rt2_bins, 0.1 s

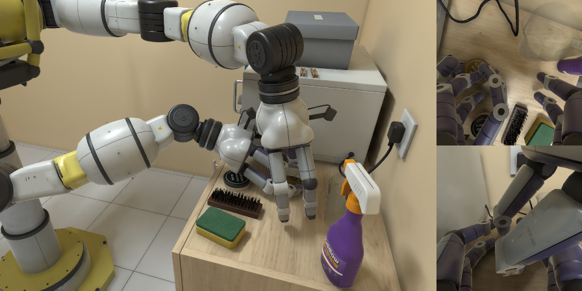R 1024 203 44, 92 23 -31, 24 -97 0, 40, tips 29 -35 232, 29 30 231, -29 47 234, -29 -48 234. L 1019 108 43, 21 2 -98, 39 -92 7, 137, tips 29 83 234, 29 -80 233, -29 -82 234, -29 82 235. Camera 1096 -485 501, -36 78 -51, 91 42 1

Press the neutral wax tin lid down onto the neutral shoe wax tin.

0 128 128 128 128 128 128 200 128 128 128 128 128 128 128 128 128 128 128 128 128 128 135 128 128 128 75 128 128 128 128 128 128 128 128 128 128 128 128
